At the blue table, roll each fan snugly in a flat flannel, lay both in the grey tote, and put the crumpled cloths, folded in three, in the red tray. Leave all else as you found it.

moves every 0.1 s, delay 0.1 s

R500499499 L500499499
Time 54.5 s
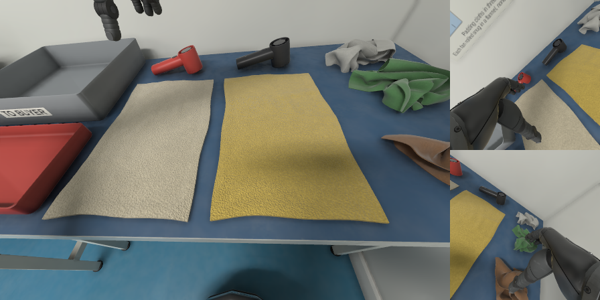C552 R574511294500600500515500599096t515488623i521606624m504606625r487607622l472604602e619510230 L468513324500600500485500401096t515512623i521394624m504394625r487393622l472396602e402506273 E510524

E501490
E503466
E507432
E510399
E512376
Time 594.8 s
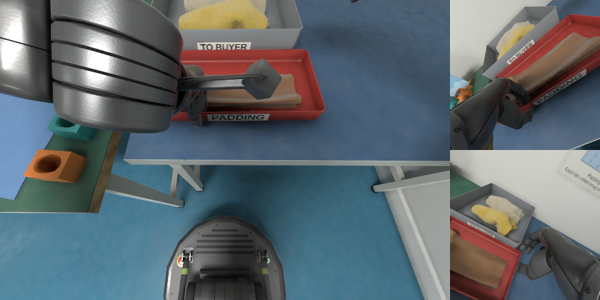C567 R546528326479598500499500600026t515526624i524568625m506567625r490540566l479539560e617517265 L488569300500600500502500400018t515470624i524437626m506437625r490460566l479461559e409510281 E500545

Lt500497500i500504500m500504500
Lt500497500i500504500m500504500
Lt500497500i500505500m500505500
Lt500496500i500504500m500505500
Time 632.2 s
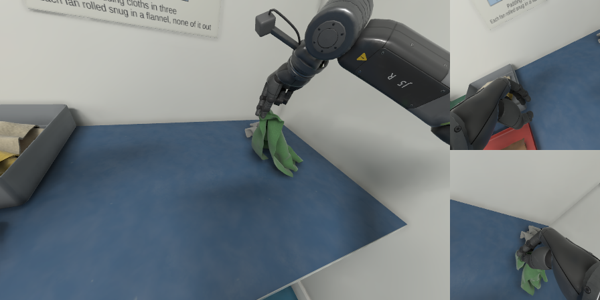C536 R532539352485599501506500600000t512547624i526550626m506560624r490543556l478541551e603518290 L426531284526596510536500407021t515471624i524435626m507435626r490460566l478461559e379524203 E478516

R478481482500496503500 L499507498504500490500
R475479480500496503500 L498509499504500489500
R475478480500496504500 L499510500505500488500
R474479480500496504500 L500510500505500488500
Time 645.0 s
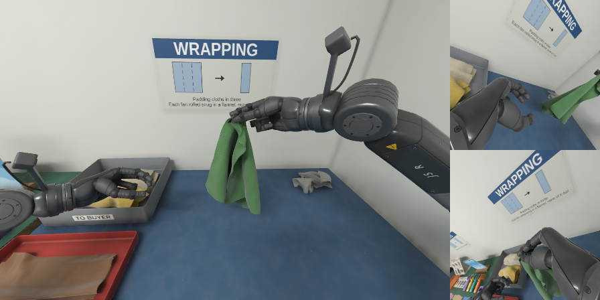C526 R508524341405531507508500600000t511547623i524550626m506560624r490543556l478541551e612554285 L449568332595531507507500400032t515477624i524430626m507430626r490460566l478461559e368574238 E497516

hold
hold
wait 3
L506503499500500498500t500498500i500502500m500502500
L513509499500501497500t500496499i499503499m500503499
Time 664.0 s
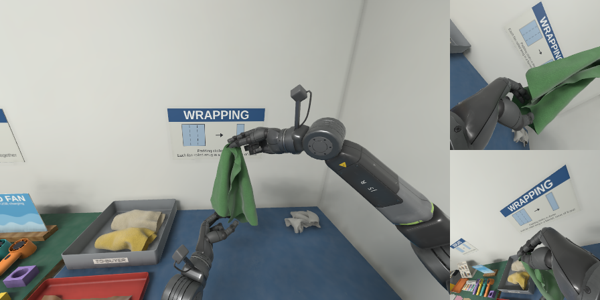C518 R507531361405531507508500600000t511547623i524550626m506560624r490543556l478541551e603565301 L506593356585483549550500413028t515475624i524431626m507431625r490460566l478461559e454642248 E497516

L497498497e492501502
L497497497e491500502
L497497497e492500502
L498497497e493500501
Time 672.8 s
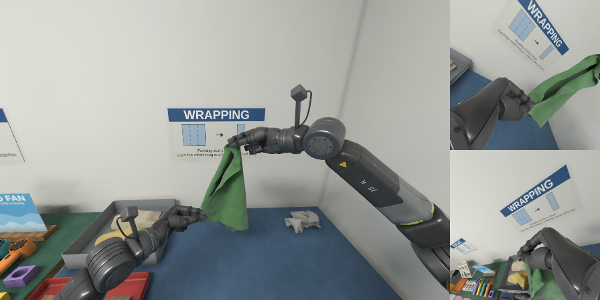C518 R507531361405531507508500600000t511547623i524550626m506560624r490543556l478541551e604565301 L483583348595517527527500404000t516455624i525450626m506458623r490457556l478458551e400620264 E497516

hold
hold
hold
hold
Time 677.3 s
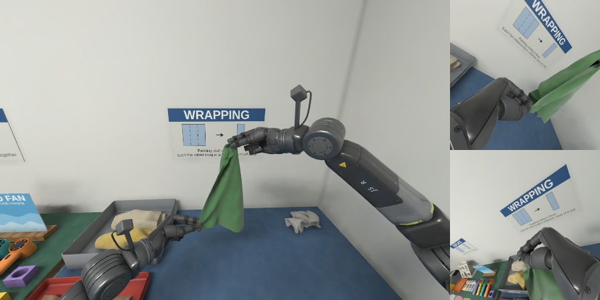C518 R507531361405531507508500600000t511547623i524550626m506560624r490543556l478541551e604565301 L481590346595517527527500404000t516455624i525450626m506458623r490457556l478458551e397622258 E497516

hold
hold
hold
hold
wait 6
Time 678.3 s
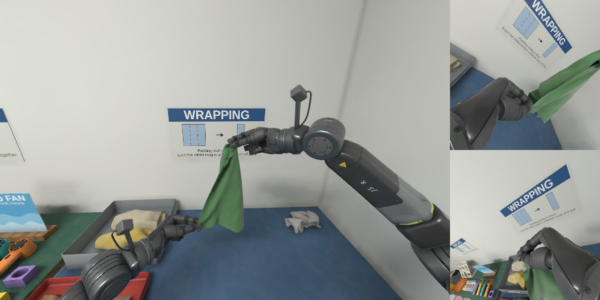C518 R507531361405531507508500600000t511547623i524550626m506560624r490543556l478541551e604565301 L481590346595517527527500404000t516455624i525450626m506458623r490457556l478458551e397622258 E497516

hold
hold
hold
hold
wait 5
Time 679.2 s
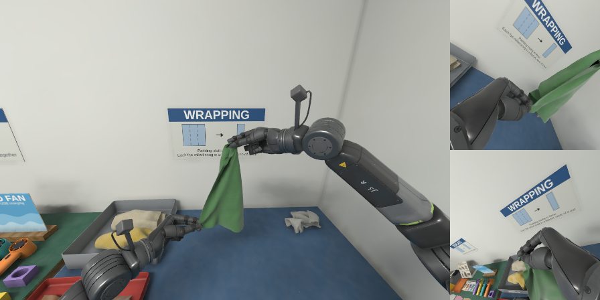C518 R507531361405531507508500600000t511547623i524550626m506560624r490543556l478541551e604565301 L481590346595517527527500404000t516455624i525450626m506458623r490457556l478458551e397622258 E497516

hold
hold
hold
hold
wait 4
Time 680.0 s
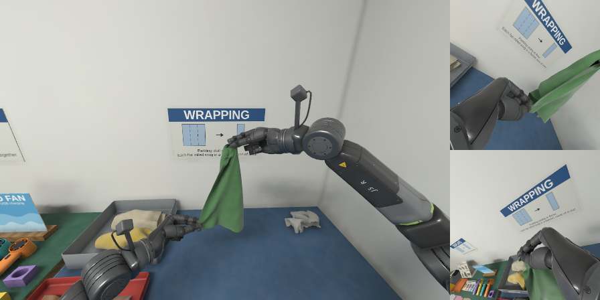C518 R507531361405531507508500600000t511547623i524550626m506560624r490543556l478541551e604565301 L481590346595517527527500404000t516455624i525450626m506458623r490457556l478458551e397622258 E497516

hold
hold
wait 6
R501499498500500499500 L497495500499501503500
R503500498500499497500 L494489501499501506500
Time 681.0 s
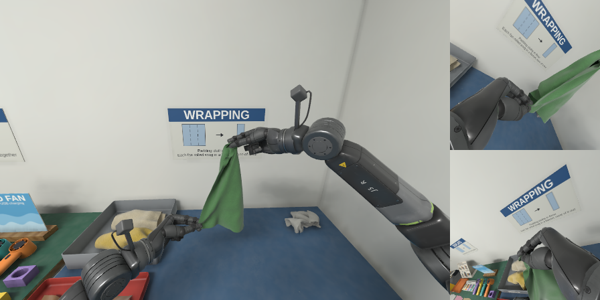C518 R507531361405531507508500600000t511547623i524550626m506560624r490543556l478541551e604565301 L481590346595517527527500404000t516455624i525450626m506458623r490457556l478458551e397622258 E497516

R506501499500499495500 L491482502498502510500e482473517
R509502499500498494500 L490478502497503512500e481467521
R510504498500498493500 L489474503497503513500m498512491e482463523
R511506498500498492500 L490474503497503513500
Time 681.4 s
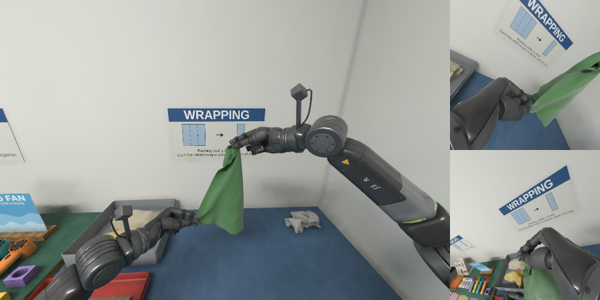C518 R509532361407536506506500600000t511547623i524550626m506560624r490543556l478541551e605564300 L478585347593528524525500403000t516455624i525450626m506458623r490457556l478458551e392614263 E497516

R511507498500499492500 L491473502497503513500
R511507499500499492500 L491473502497503514500
R512509498500499492500 L492473502497503514500
R512510498500499491500 L493473503498503513500
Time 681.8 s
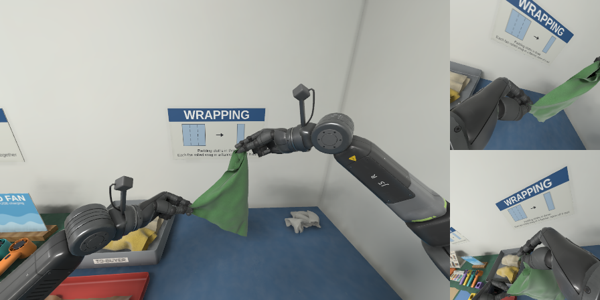C518 R513535361411545504504500600000t511547623i524550626m506560624r490543556l478541551e606563299 L474576348588544519521500402000t517455624i525450626m506458622r490457556l478458551e388601272 E497516

R513513498499499490500 L494473503498502513500
R513514498499498490500 L495473503498502513500
R514517498500498490500 L495472502498502513500
R514519497500499490500 L496472502498503513500
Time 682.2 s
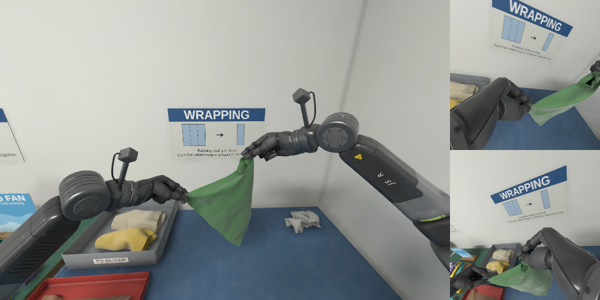C518 R518540360417556502503500600000t511547623i524550626m506561624r490543556l478541551e608562297 L471567350579559515518500402000t517455624i525450626m506458622r490457556l478458551e389589280 E497516

R515520497500499490500 L496472502498502513500
R515521497500499490500 L497473502498502512500
R513519498500499491500 L497477502499502510500
R510514498500500493500 L498483501499501508500
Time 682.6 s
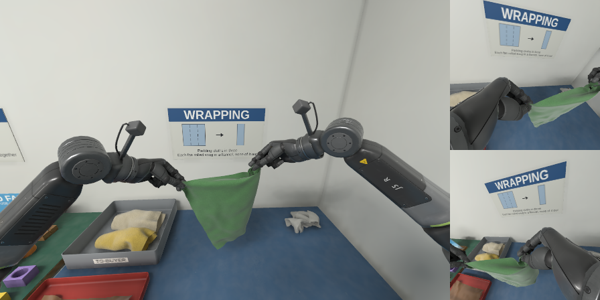C518 R524549360425566501501499600000t511547623i524550626m506561624r490543556l478541551e611563295 L469557351568572510515500401000t517454623i525449626m506458622r490457556l478458551e392577287 E497516

R505507498 L499490500
L499495499500500502500
R500499499
hold
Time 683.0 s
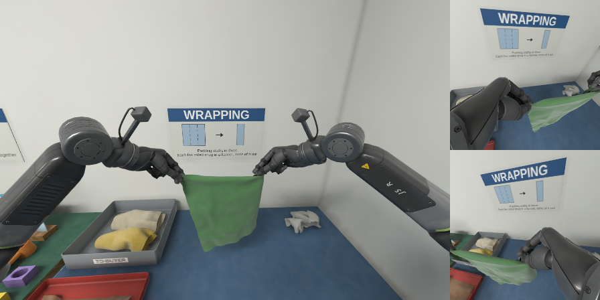C518 R526553359429570501501499600000t511547623i524550626m506561624r490543556l478541551e613564293 L468553351563577509514500401000t517454623i525449626m506458622r490457556l478458551e394571290 E497516

hold
hold
hold
hold
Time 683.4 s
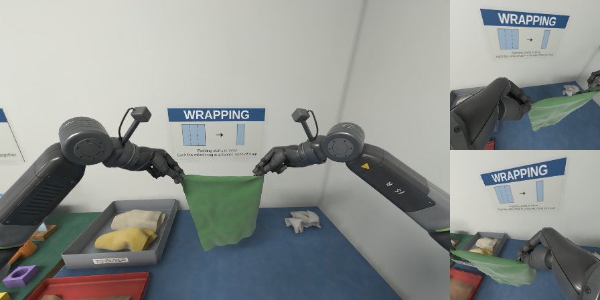C518 R526553360429570501501499600000t511547623i524550626m506561624r490543556l478541551e613564293 L468553351563577509514500401000t517454623i525449626m506458622r490457556l478458551e394571290 E497516

hold
hold
hold
hold
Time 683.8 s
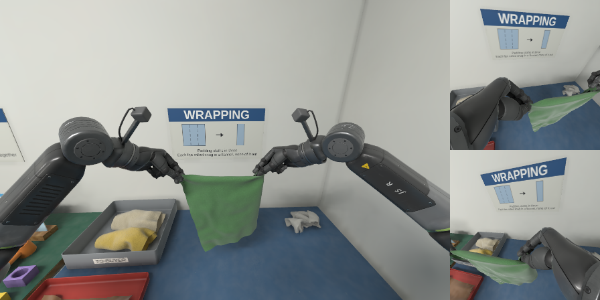C518 R526553360429570501501499600000t511547623i524550626m506561624r490543556l478541551e613564293 L468553351563577509514500401000t517454623i525449626m506458622r490457556l478458551e394571290 E497516

hold
hold
hold
hold
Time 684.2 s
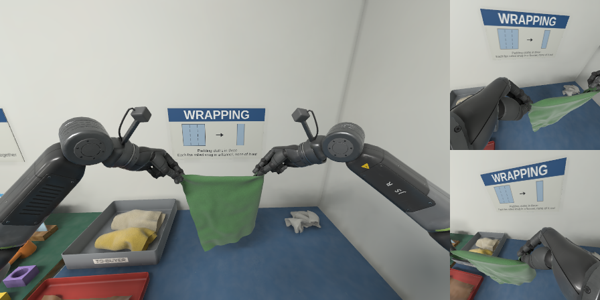C518 R526553360429570501501499600000t511547623i524550626m506561624r490543556l478541551e613564293 L468553351563577509514500401000t517454623i525449626m506458622r490457556l478458551e394571290 E497516

hold
hold
hold
hold
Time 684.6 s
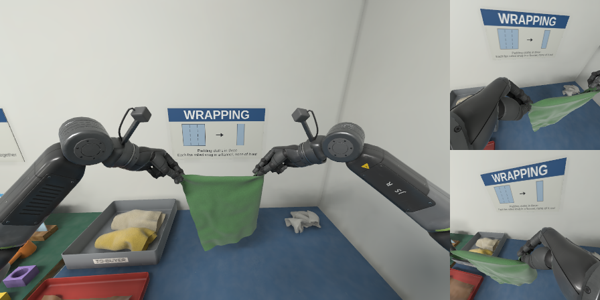C518 R526553360429570501501499600000t511547623i524550626m506561624r490543556l478541551e613564293 L468553351563577509514500401000t517454623i525449626m506458622r490457556l478458551e394571290 E497516

hold
hold
hold
hold
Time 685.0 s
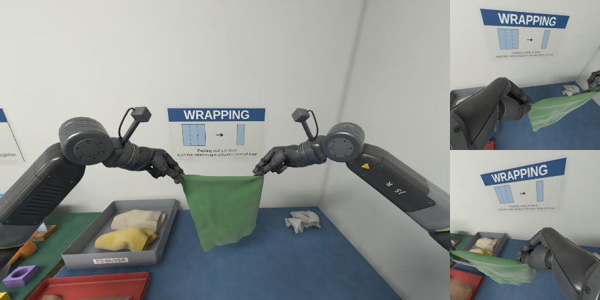C518 R526553360429570501501499600000t511547623i524550626m506561624r490543556l478541551e613564293 L468553351563577509514500401000t517454623i525449626m506458622r490457556l478458551e394571290 E497516

hold
hold
hold
hold
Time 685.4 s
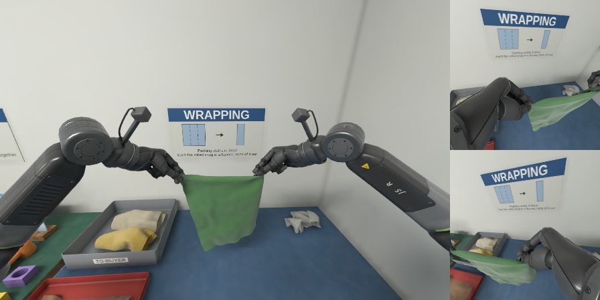C518 R526553360429570501501499600000t511547623i524550626m506561624r490543556l478541551e613564293 L468553351563577509514500401000t517454623i525449626m506458622r490457556l478458551e394571290 E497516

hold
hold
hold
hold
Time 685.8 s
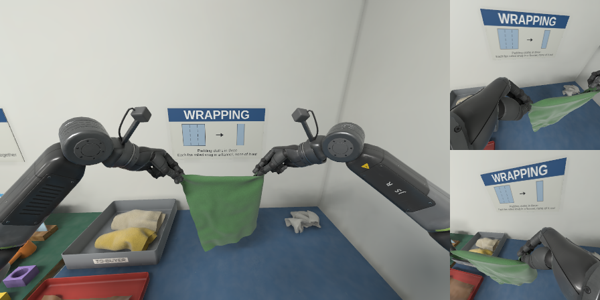C518 R526553360429570501501499600000t511547623i524550626m506561624r490543556l478541551e613564293 L468553351563577509514500401000t517454623i525449626m506458622r490457556l478458551e394571290 E497516

R500504499500499501500 L503495499500501501500
R500510499500499503500 L507491500500501502500
R501518499500499506500 L513486502500501503500
R502522499500498508500 L517483503500501504500
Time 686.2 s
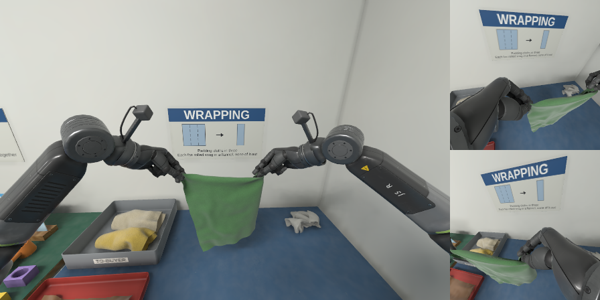C518 R526555360428569500500500600000t511547623i524550626m506561624r490543556l478541551e613565293 L470552351562578508513500401000t517454623i525449626m506458622r490457556l478458551e396570291 E497516

R502526499499498510500 L521480503500502504500
R501525498499498510500 L520480503499502504500
R500525498500498511500 L519481503499502504500
R498524499500498511500 L519481503500502504500
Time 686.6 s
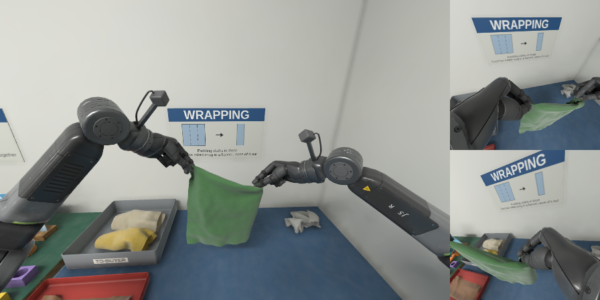C518 R526564360420560498498500600000t511547623i524550626m506561624r490543556l478541551e617573288 L476545353559581506511500401000t518454623i525449626m506458622r490457556l478458551e402563297 E497516

R496524499500498511500 L519481503500502504500
R492523498499498511500 L519482503500501504500t503467480m499508495
R488523497499498511500 L518481503500501504500m499508495
R485522497499499512500 L518482502501502504500
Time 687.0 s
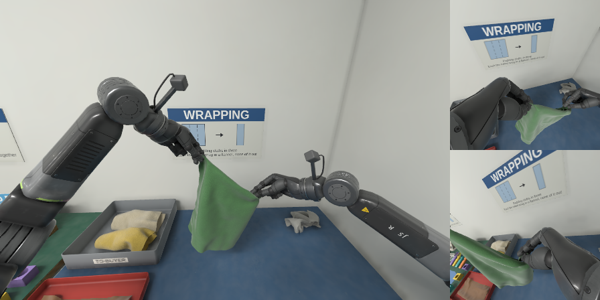C518 R525573359412548496495500600000t511547623i524550626m506561624r490543556l478541551e619581284 L484539355554584504509499400000t518453623i525448626m505462620r490457556l478458551e411555301 E497516

R485518497500499510500 L515485501501502503500
R488513497500499507500 L511488500500501502500
R492507498500499504500 L505492500
hold
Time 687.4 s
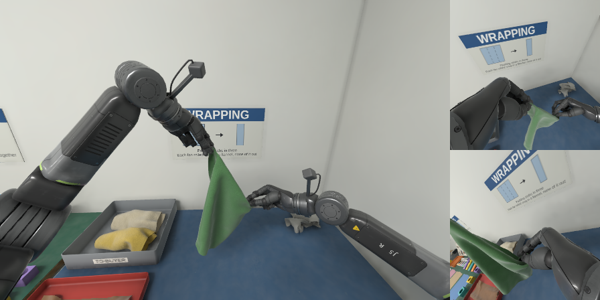C518 R520580359407536494494500600000t511547623i524550626m506561624r490543556l478541551e617588282 L490534356550586503506500400000t518453623i525448626m505462620r490457556l478458551e418548303 E497516

hold
hold
hold
Rt509535480r499500500
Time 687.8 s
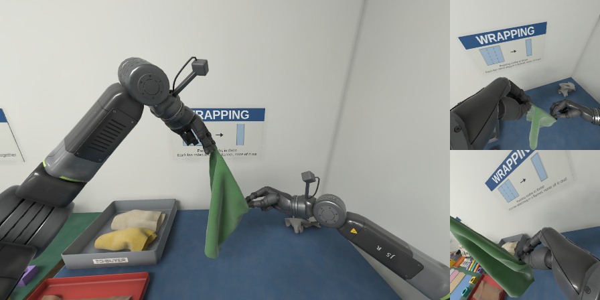C518 R519581358406534493493500600000t511547623i524550626m506561624r490543556l478541551e617589282 L491533356550587503507500400000t518453623i525448626m505462620r490457556l478458551e419548303 E497516

Rt507520490i497491496m500492496r499499502l500500501
Rt504492500i500512501m500505500r500498506l500499503
Rt504474501i500518500m501513501r500497507l501498507
Rt504470501i499520499m501514501r500499507l500499504
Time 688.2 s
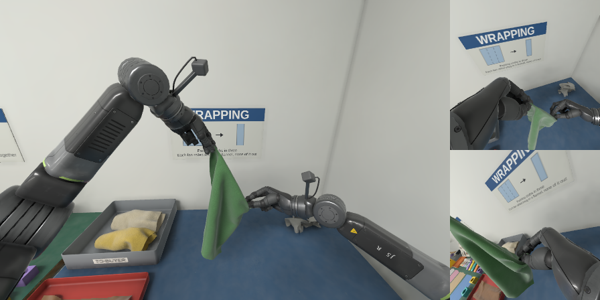C518 R519581358406534493493500600000t511547623i525552626m506561624r490542558l478541552e617589282 L491533356550587503507500400000t518453623i525448626m505462620r490457556l478458551e419548303 E497516

Rt502476500i499518498
Rt500491500i499509500m500503501r500500502l500500502
Rt500499500r500500502
Rm500499500r500500501
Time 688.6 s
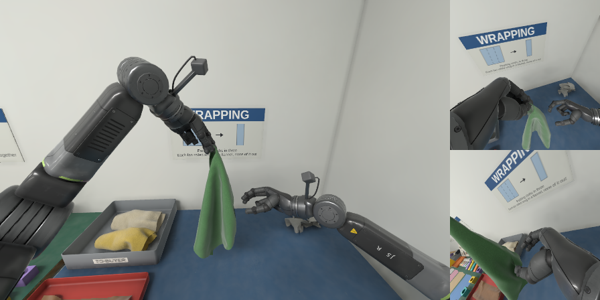C518 R519581358406534493493501600042t516518624i524575625m507575625r490540565l478540557e617589282 L490533356550586503507500400000t518453623i525448626m505462620r490457556l478458551e419548303 E497516

hold
Rl501499501
hold
hold
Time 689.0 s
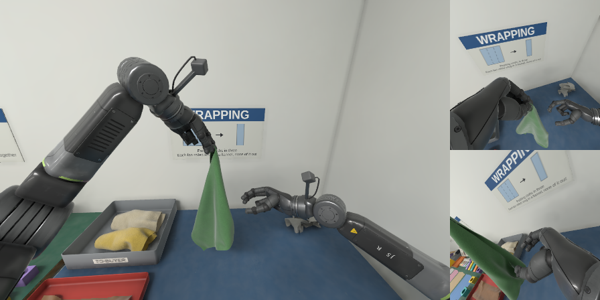C518 R519581359406534493493501600040t515519624i523575626m507574625r490540566l478539559e617589282 L490533356550586503507500400000t518453623i525448626m505462620r490457556l478458551e419548303 E497516

hold
hold
hold
hold
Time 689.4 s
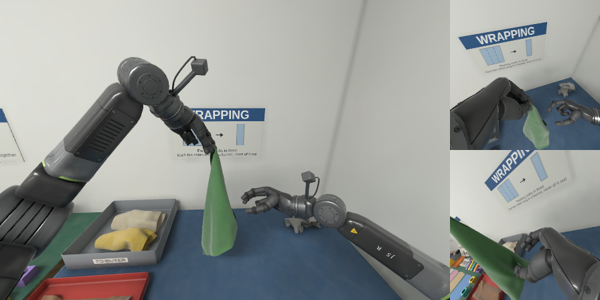C518 R519581359406534493493500600040t515519624i523575626m507574625r490540566l479539560e617589282 L490533356550586503507500400000t518453623i525448626m505462620r490457556l478458551e419548303 E497516

hold
R497498499
hold
hold
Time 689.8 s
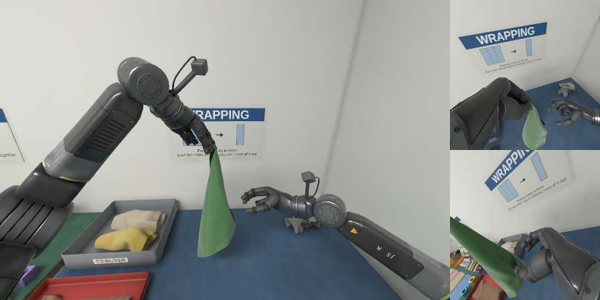C518 R519581359406534493493500600040t515519624i523575626m507574625r490540566l479539560e617589282 L490533356550586503507500400000t518453623i525448626m505462620r490457556l478458551e419548303 E497516

R498499498
hold
hold
hold
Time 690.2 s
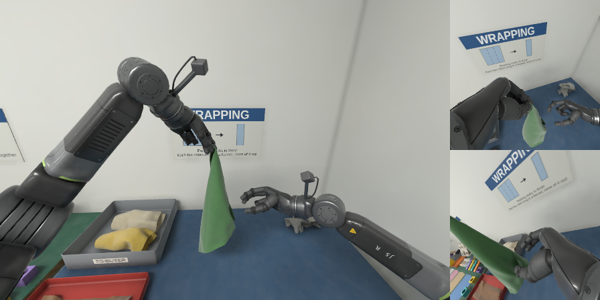C518 R518581358406534493493501600040t515519624i523575626m507574625r490540566l479539560e617589283 L490533356550586503507500400000t518453623i525448626m505462620r490457556l478458551e419548303 E497516

R504501499500500501500
R509504500500500503500
R517508501500500505500
R521510501501500506500
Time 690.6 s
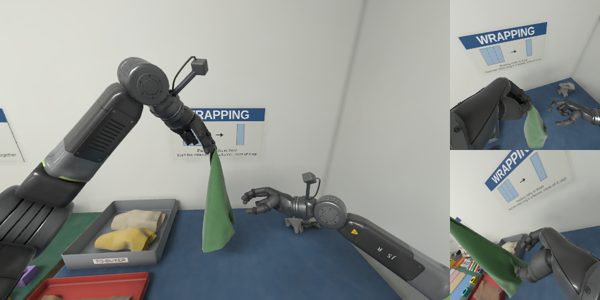C518 R520582358406533493493500600040t515519624i523575626m507574625r490540566l479539560e618589281 L490533356550586503507500400000t518453623i525448626m505462620r490457556l478458551e419548303 E497516

R523512501501500506500
R523512500500500505500
R523511500500500504500
R523511500500500503500
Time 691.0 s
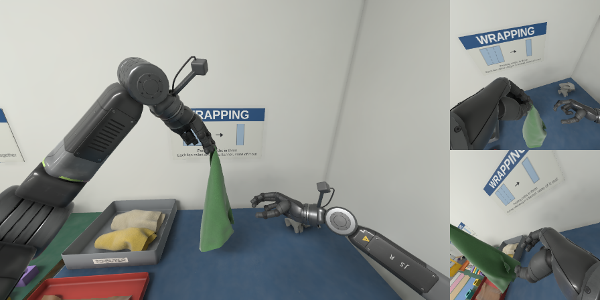C518 R528586359404526494493499600040t515519624i523575626m507574625r490540566l479539560e620593275 L490533356550586503507500400000t518453623i525448626m505462620r490457556l478458551e419548303 E497516

R523511500500500502500
R523511500500500502500
R523511499
R522511499500500501500
